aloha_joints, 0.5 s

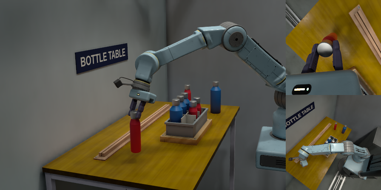R joints -44 44 -13 68 14 55 123, 599 449 182, 21 39 -90, 89 -46 1, 31. Torso joints 540. Base. Camera 89 1539 515, 38 -90 -22, -92 -38 -4
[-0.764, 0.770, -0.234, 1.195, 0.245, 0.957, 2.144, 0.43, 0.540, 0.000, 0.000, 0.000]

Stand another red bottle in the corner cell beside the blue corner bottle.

[-0.863, 0.457, -0.334, 1.623, 0.254, 0.809, 2.282, 0.00, 0.540, 0.000, 0.000, 0.000]
